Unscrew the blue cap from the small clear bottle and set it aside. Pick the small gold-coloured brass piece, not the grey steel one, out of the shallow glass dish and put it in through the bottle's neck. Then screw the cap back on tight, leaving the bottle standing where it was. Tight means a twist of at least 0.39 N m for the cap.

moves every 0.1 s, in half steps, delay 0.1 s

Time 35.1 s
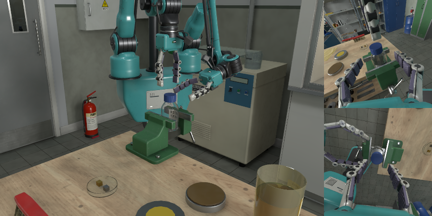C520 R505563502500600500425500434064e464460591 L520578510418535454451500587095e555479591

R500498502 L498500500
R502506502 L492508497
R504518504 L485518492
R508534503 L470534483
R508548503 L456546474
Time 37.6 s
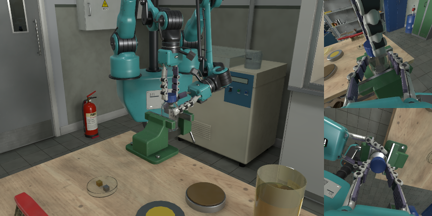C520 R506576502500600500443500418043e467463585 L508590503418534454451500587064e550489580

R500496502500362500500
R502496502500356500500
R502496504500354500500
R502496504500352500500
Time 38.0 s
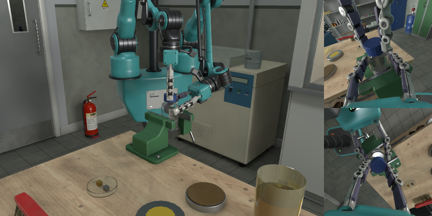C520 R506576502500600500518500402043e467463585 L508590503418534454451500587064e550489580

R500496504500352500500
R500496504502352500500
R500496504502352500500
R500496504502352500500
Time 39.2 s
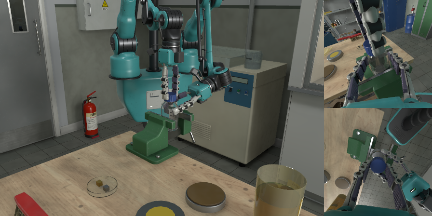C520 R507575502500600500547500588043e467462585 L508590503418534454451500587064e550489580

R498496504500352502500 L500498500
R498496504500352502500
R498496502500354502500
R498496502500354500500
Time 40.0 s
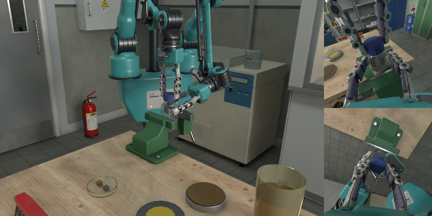C520 R506575502500600500408500540043e467462585 L508590503418534454451500587064e550489580

R500490502500380500500
R500490504500410500500
R500490504500446500500
hold
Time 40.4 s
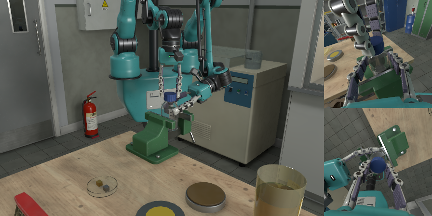C520 R506575502500600500401500487043e467462585 L508590503418534454451500587064e550489580

R500490502500490500500
hold
hold
R500492502
R500492502500500500514
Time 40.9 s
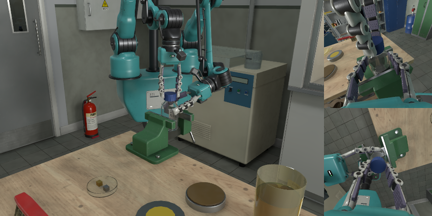C520 R506575502500600500402500480043e467462585 L508590503418534454451500587064e550489580

hold
R500492502500516500500
R500496504500542500500
R500498502500576500500
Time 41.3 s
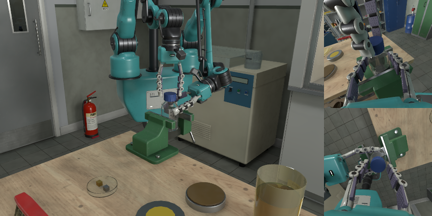C520 R506574502500600500401500487058e467462586 L508590503418534454451500587064e550489580

R500498502500608500500
R500498502498630500500
R500498502498642500500
R500498502498646500500
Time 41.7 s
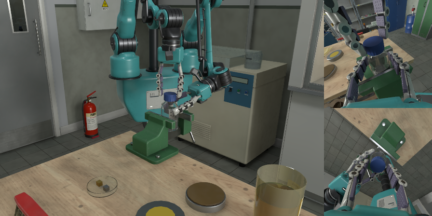C520 R506574502500600500409500541058e467462586 L508590503418534454451500587064e550489580

R500498502500648500500
R500498502500648500500
R500498502500648500500
R500496502500648500500
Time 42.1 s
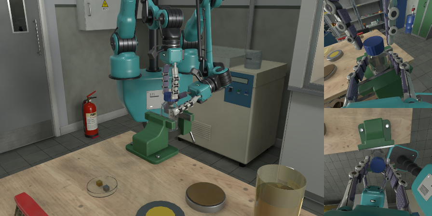C520 R506574502500600500478500598058e467462585 L508590503418534454451500587064e550489580

R500496502500648500500
R500496502498648500500
R500498502498648500500
R500498504498648500500
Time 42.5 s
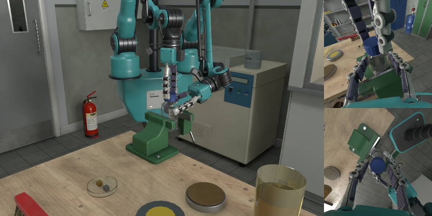C520 R506574502500600500548500588058e467462585 L508590503418534454451500587064e550489580

R500498504500648498500
R500498502500648498500
R500498502500648500500
R500498502500648500500
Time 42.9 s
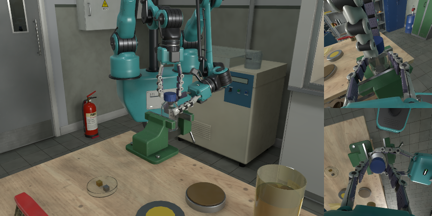C520 R506574502500600500599500514058e467462586 L508590503418534454451500587064e550489580

R500498502500646500500
R500498502500646500500
R500496502500648500500
R500496502500648500500
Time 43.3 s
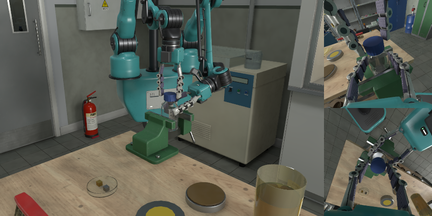C520 R506575502500600500584500445058e467462585 L508590503418534454451500587064e550489580

R500496502498648500500
R500498502498648500500
R500498502498648500500
R500498502500648498500
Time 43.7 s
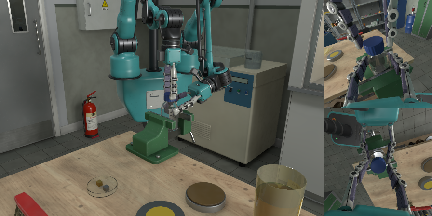C520 R506575502500600500516500401058e467462586 L508590503418534454451500587064e550489580

R500498502500648498500
R500498502500632500500
R500498502500606500500
R500498502500572500500
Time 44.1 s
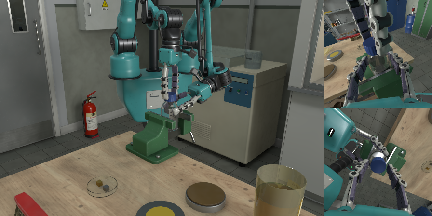C520 R506575502500600500436500423057e467462585 L508590503418534454451500587064e550489580

hold
R500496502500518500460
R500496502500506500460
R500496504500488500460
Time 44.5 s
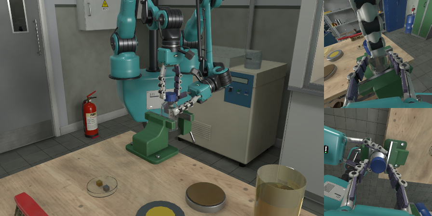C520 R506575502500600500424500435058e467462585 L508590503418534454451500587064e550489580

R500496504500460500500
R500496504500424500460
R500496502500392500490
R500496502500370500490
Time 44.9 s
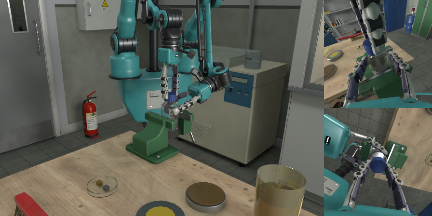C520 R506575502500600500442500419043e467462585 L508590503418534454451500587064e550489580

R500496502500360500490
R500496504500358500500
R500496504500356500500
R500496504500356500500
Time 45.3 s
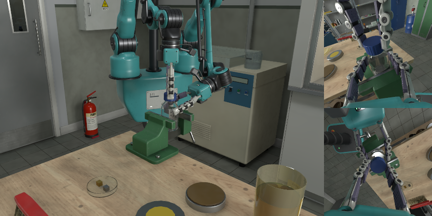C520 R506574502500600500514500401043e467462585 L508590503418534454451500587064e550489580

R502496504500354500500
R502496504500356500500
R500496504502356500500
R500496504502356500500
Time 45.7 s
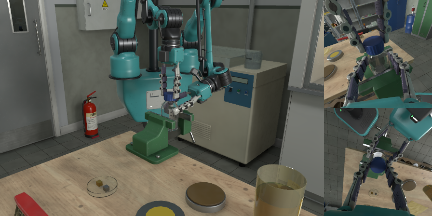C520 R506574502500600499581500442043e467462586 L508590503418534454451500587064e550489580

R500494504502354500500
R500492504500354500500
R500492504500354500500
R500490504500370502500
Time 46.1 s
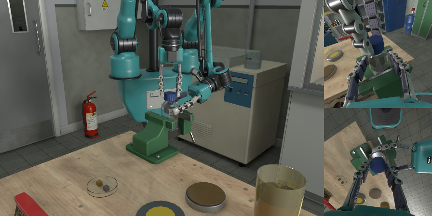C520 R506574502500600500596500529043e467462586 L508590503418534454451500587064e550489580

R500490504500396502500
R500488504500430500500
R500490504502462500500
hold
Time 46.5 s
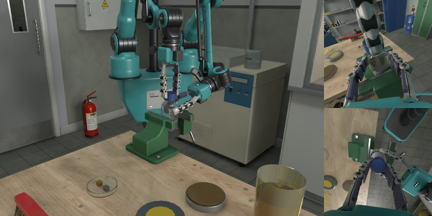C520 R507574502500600500572500570043e467462586 L508590503418534454451500587064e550489580

hold
hold
hold
R500490504500474500500
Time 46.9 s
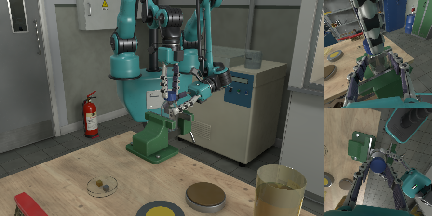C520 R507574502500600500570500572043e467462586 L508590503418534454451500587064e550489580

R500490504500442500500
R500490504500404500500
R500490504500378500500
R498492504500362500500
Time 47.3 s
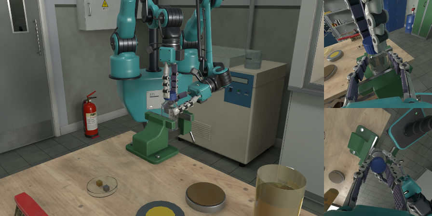C520 R507573502500600500542500591043e467462586 L508590503418534454451500587064e550489580

R498496502500360502500
R500496502500382502500
R500496502500410502500
R500498502500446500500
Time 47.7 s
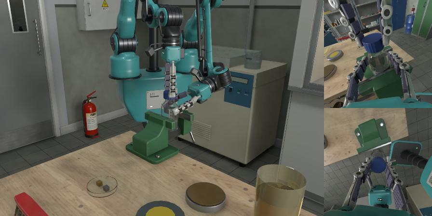C520 R506573502500600500471500596043e466462586 L508590503418534454451500587064e550489580

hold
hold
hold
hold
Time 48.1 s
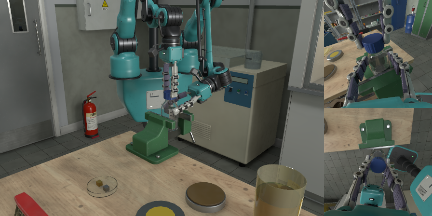C520 R506573502500600500455500589043e466462586 L508590503418534454451500587064e550489580

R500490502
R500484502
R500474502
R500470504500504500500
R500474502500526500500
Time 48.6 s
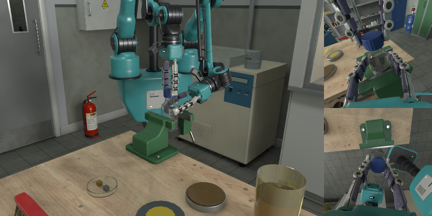C520 R506571502500600500456500590045e466462587 L508590503418534454451500587064e550489580

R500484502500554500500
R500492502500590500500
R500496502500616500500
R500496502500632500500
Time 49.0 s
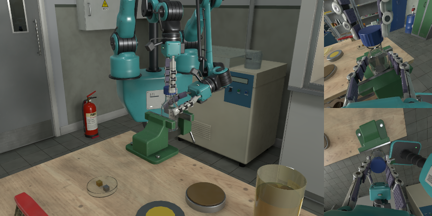C520 R506569502500600500495500600045e465461588 L508590503418534454451500587064e550489580

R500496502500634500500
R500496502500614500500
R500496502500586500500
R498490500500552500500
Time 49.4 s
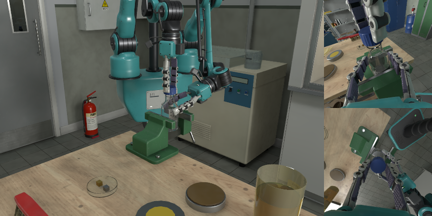C520 R506568502500600500557500582044e465461588 L508590503418534454451500587064e550489580

R494482495500528500500
R482480482500520500500
R469482467500524500500
R457488449500536500500
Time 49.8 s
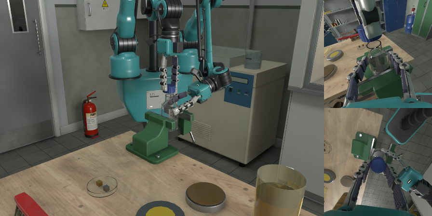C520 R504566500500600500570500572043e465461588 L508590503418534454451500587064e550489580

R448492438498544500500
R442496434498548500500
R441496432498550500500
R441496432500550500500
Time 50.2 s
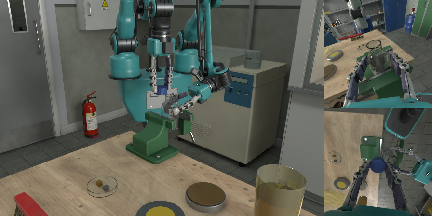C520 R496566489500600500586500552043e464463582 L508590503418534454451500587064e550489580

R441498430500550502500
R441502432500550502500
R443508432498550502500
R444518434498550500500
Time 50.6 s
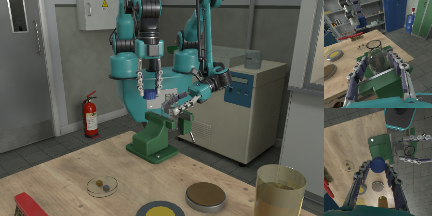C520 R486566477500600501597500526043e463467574 L508590503418534454451500587064e550489580

R446528436498550500500
R449540443498550500500
R455550447500550500500
R460562456500550500500
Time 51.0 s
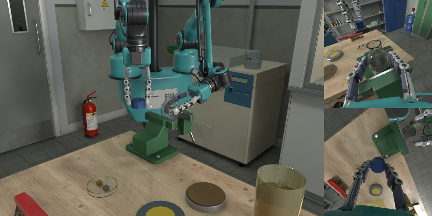C520 R479571468500600500600500501043e461470568 L508590503418534454451500587064e550489580

R468570461500550500500
R473576469498550502500
R478580476498550502500
R482582480500550502500
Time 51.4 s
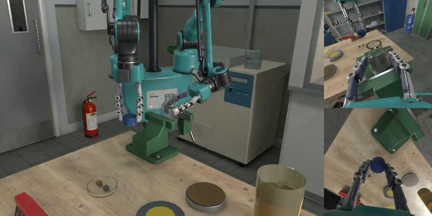C520 R473583462500600500596500473043e460477559 L508590503418534454451500587064e550489580

R483584484500550500500
R485584484500550500500
R485584484500550500500
R487584485500550500500
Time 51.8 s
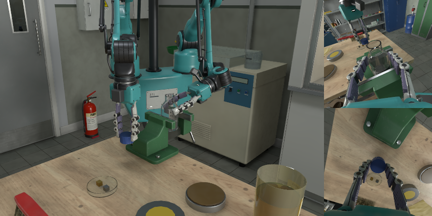C520 R470599458500600500583500444043e460486549 L508590503418534454451500587064e550489580

R487582487500550500500
R491576491498550500500
R493566493498550500500
R496552498500550500500
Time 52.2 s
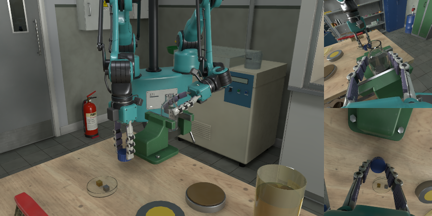C520 R468613456500600500564500423043e460494543 L508590503418534454451500587064e550489580

R498538500500550500500
R500528502500546500500
R502520502500540500500
R502512502500526500500
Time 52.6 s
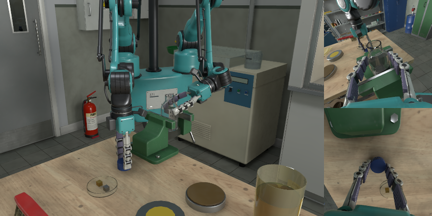C520 R468619455500600500542500409043e460498540 L508590503418534454451500587064e550489580

hold
hold
hold
hold
R500506502500500500520
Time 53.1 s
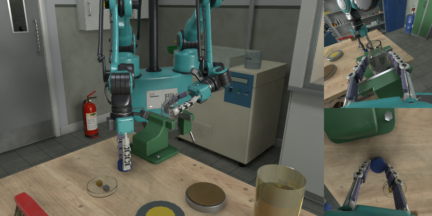C520 R468619456500600500536500407043e460498540 L508590503418534454451500587064e550489580

hold
hold
R500498500500502500500
R500480502500510500500
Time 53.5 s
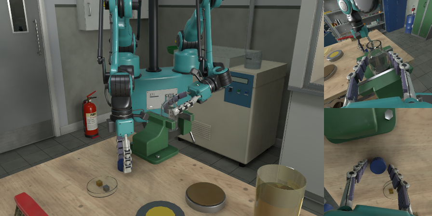C520 R468620455500600500536500407063e460499540 L508590503418534454451500587064e550489580

R502468502500520500500
R502464504500532500500
R500462502500540500500
R498456500496542496500
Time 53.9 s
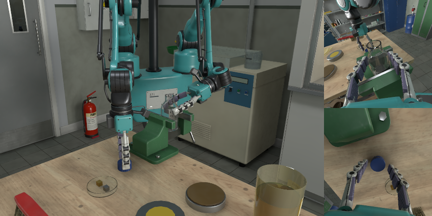C520 R468616455500600500524500403063e460497541 L508590503418534454451500587064e550489580

R494450495493544491500
R489452489487542485500
R484458482482538478500
R478470476481536474500
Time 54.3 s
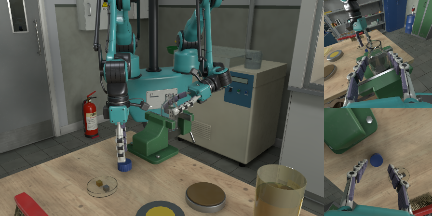C520 R467609454507600494498494400063e457491545 L508590503418534454451500587064e550489580

R473480471481536472500
R471490467481536472500
R469496467483534470500
R469498467483534468500
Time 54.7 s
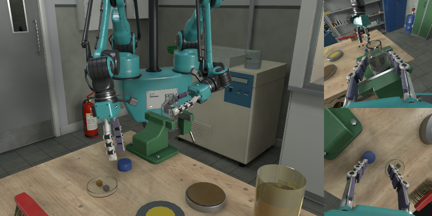C520 R463607449518597483479487403063e453489546 L508590503418534454451500587064e550489580

R469498467485534468470
R469500467485534466500
R471500467485532466500
R471500469487532465500
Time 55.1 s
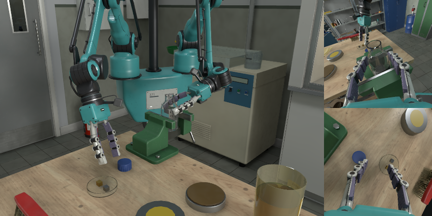C520 R457607442532589469456485412046e445491545 L508590503418534454451500587064e550489580

R469500469489532465500
R467500467492530463500
R469500469494530463500
R471500471497528468500
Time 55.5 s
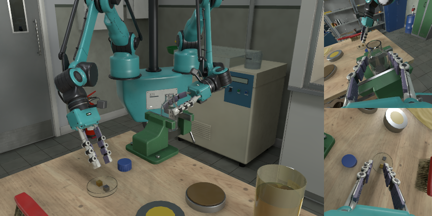C520 R452608438542581459441490420034e441494544 L508590503418534454451500587064e550489580

R478498478502526476500
R485498486504518484500
R495496493
hold
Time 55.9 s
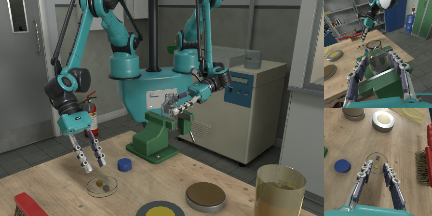C520 R449608434547576454430500429034e437498542 L508590503418534454451500587064e550489580

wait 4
R502496504
R504496504
hold
hold
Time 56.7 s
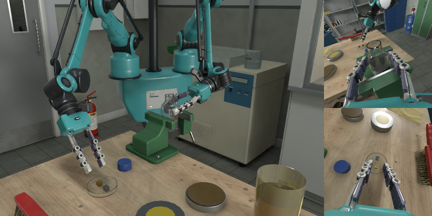C520 R449608433547575454429500429034e436498542 L508590503418534454451500587064e550489580

hold
R508508499500502500495
R515522495500504500500
R519538494500506500500
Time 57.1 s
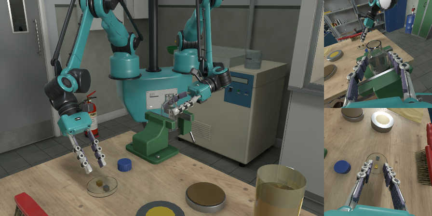C520 R450610433546575453429500430029e437499541 L508590503418534454451500587064e550489580

R517546494500506500500
R512544497
R508534499
R504520502
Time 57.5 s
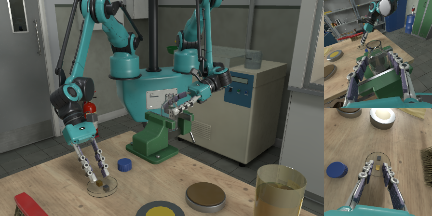C520 R452617432545575452427500432028e438503538 L508590503418534454451500587064e550489580

R502506502500502500472
hold
hold
hold
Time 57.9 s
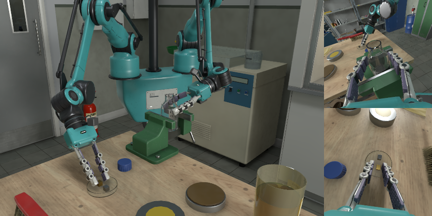C520 R452619432545575452426500432017e438505537 L508590503418534454451500587064e550489580

hold
hold
hold
R500484502
R502472504
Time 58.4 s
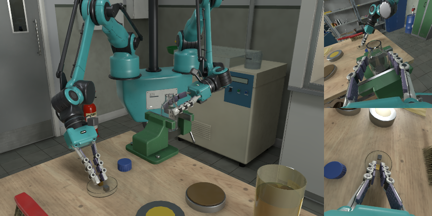C520 R452619432545575452426500432012e438505537 L508590503418534454451500587064e550489580

R503454506
R511442515
R528426537500498502500
R546416561500496502500
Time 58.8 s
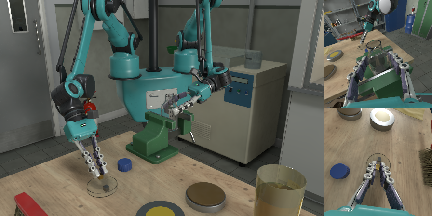C520 R453611434545575452426500432012e439498541 L508590503418534454451500587064e550489580

R562408583500494502500
R571406594502494500500
R573406596502494500500
R573408596502492500500
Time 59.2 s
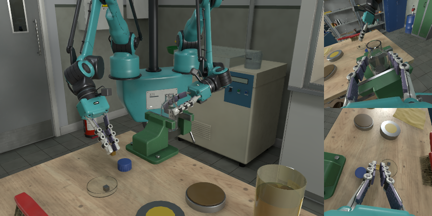C520 R462598445545576453428500431012e443486549 L508590503418534454451500587064e550489580

R573408596502492502500
R573408598502492502500
R575408598502494500500
R574410600502492500500
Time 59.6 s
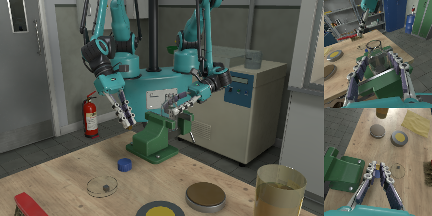C520 R475582463546577456431500427012e450469569 L508590503418534454451500587064e550489580

R576414600
R578420602502492500500
R582430607502492500500
R583442611502492500500
